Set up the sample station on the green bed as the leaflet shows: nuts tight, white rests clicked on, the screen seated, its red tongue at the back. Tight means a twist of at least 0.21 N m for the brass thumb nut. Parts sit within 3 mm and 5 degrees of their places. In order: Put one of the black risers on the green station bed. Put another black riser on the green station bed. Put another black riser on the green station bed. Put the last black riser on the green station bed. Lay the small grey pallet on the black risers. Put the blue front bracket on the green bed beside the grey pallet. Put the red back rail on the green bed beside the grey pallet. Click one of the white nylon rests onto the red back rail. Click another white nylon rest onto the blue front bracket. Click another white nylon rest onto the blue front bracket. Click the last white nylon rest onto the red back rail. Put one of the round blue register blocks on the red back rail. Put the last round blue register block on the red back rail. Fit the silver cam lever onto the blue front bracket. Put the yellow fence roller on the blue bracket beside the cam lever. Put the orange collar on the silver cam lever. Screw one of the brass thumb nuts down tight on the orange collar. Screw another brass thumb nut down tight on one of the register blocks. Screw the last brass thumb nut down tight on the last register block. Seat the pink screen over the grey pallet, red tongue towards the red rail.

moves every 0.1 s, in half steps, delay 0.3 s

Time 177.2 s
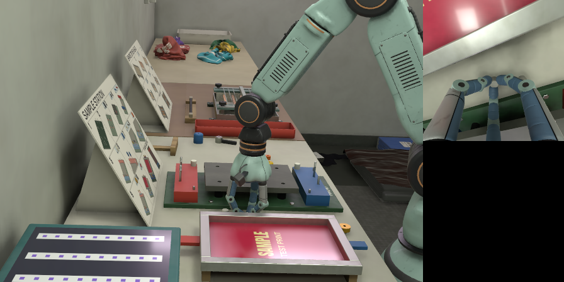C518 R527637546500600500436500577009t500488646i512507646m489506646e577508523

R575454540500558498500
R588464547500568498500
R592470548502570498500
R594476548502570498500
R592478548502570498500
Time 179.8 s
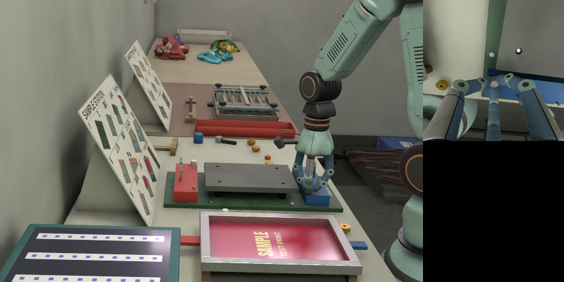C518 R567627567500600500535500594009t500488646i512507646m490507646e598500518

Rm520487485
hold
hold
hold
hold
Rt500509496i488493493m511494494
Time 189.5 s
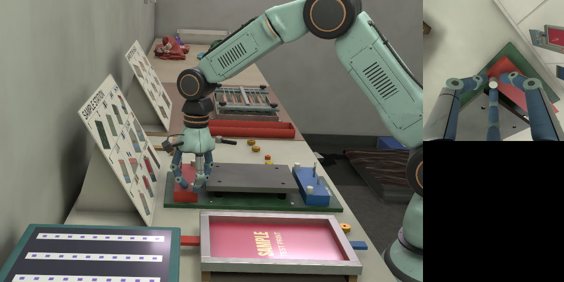C518 R495627565500600500473500596026t500480646i519511646m482511646e561519532

R470478423500510500500i499500500m498501500
R466492405500512500500i497498500
R469496401498510500500
R471496403498510502500
R471498401498510502500
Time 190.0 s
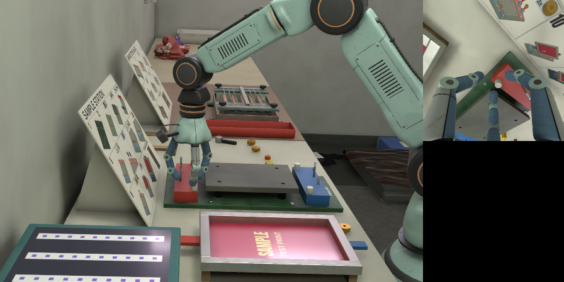C518 R492619556500600500477500597043t500472646i527516647m476514647e563517527

R471500401498510500500
R471500401500510500500
R473500398500510502500
R473500400498510502500
R471502403498510500500
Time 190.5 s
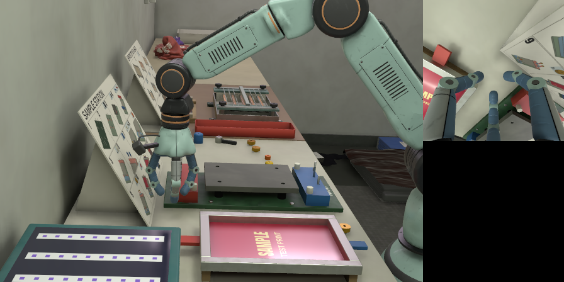C518 R483619529499600500486500599041t500471646i525514647m476514647e561518518

R467504401498510500500
R463504401498512502500
R459504404498514502500
R450508411498514502500
R441514422498516502500
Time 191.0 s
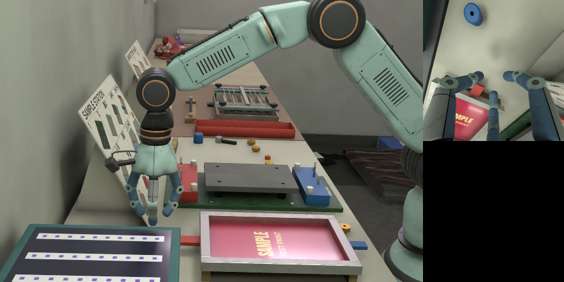C518 R475619501499600500496500600041t500471646i525514647m476514647e555522508

R439522452498516502500
R444526482500514502500
R466528498500508502500
R488526501
R498514502
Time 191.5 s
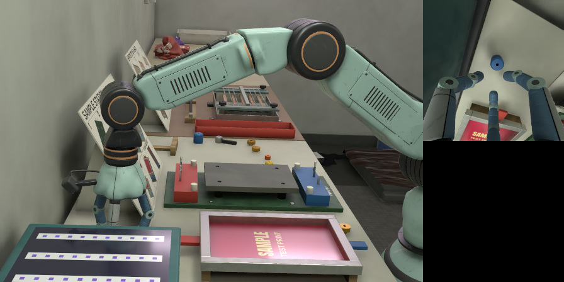C518 R461622480497600499510501599041t500471646i525514647m476514647e544536499

hold
hold
R500500500
hold
hold
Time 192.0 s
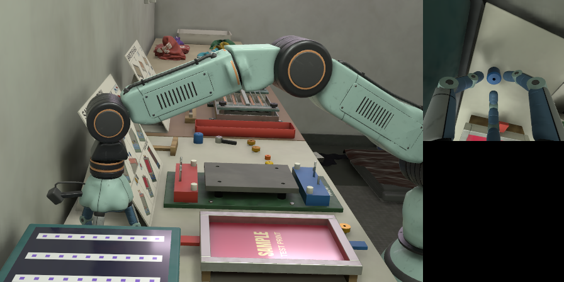C518 R456627480497600500514501599041t500471646i525514647m476514647e540542498

R502508502
R505516506500502500500
R504526504
R502530502t500505500i496498500m505497500
R500526500
R500516500t500505500i496498500m505497500
Rt500505500i496498500m505497500
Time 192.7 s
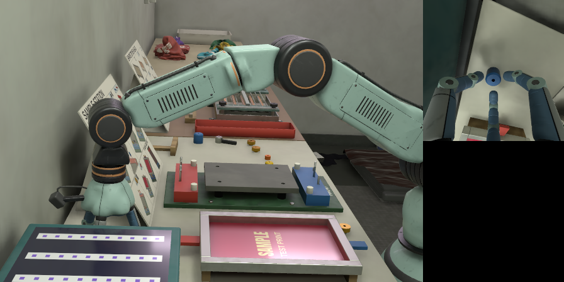C518 R457630480497600500515501599041t500471646i525514647m476514647e540542498

R500502500t500505500i496498500m505497500
Rt500499500i496497500m503498500
Rt500504498i495497498m507496497
Rt500512494i486491492m516491491
Rt500518492i479488488m522488487
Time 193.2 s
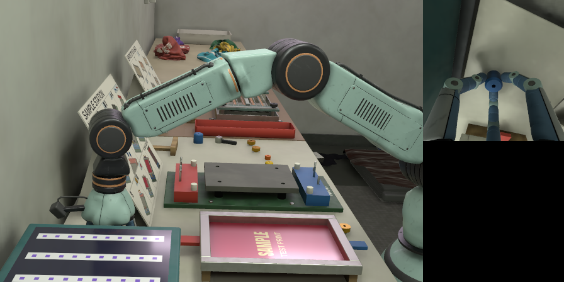C518 R457634480496600500515501599029t500478647i520512647m482511648e539544498

Rt500514494i484491491m517490490
hold
R502496500
R506474497
R514452499500504500500
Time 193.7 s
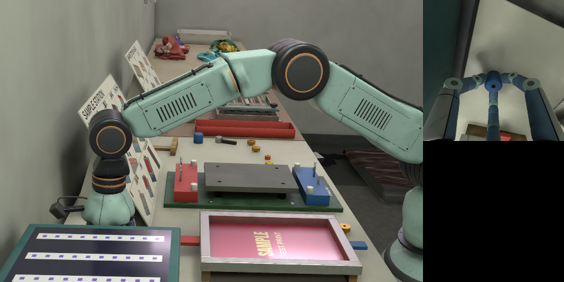C518 R457634480497600500515501599026t500479646i519511646m483510647e539544498

R536440514500510500500
R554440534500514498500
R555450560500516498500t500515493i483489490m519489488
R543464582500516498500t500517492i480488489m522488487
R532476593500514498500t500519491i478487487m524487485
